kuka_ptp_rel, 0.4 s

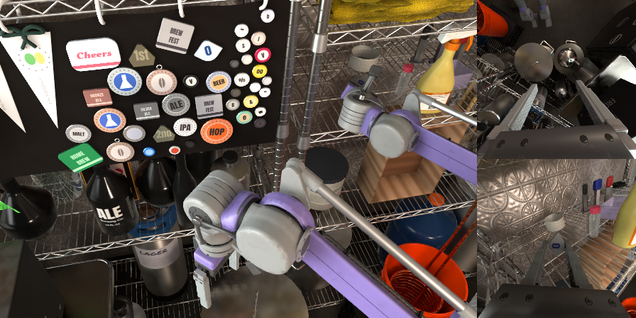R joints 14 3 87 -72 61 -75, 483 -500 1306, 25 -93 -28, -93 -15 -32, 33. L joints 0 15 62 0 86 0, 481 177 1256, 0 0 -100, 0 100 0, 80. Torso joints 331. Camera 256 459 1945, 39 -59 -71, -83 -55 0

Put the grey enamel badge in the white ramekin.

R: PTP_REL {A1 7.20, A2 13.53, A3 -3.85, A4 -1.24, A5 -0.91, A6 -12.79}
R: GRIP(0.2)
L: PTP_REL {A1 0.05, A2 -0.10, A3 0.01, A4 0.02, A5 -0.02, A6 -0.05}
